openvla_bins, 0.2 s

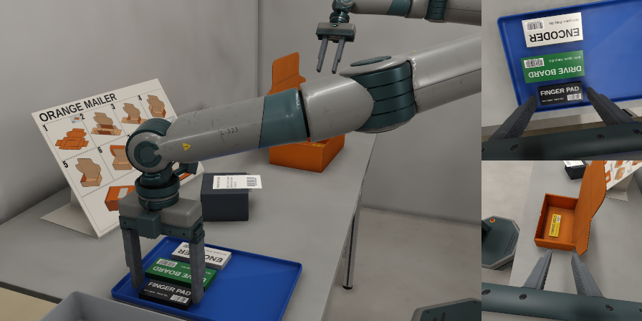R 298 -319 1526, -27 95 -17, -89 -18 42, 42. L -127 217 759, 1 93 37, 94 12 -33, 106. Base. Camera 1292, -1 -93 -37

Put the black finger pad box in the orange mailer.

128 128 128 128 128 128 84 128 130 128 128 129 127 212 128 128 128
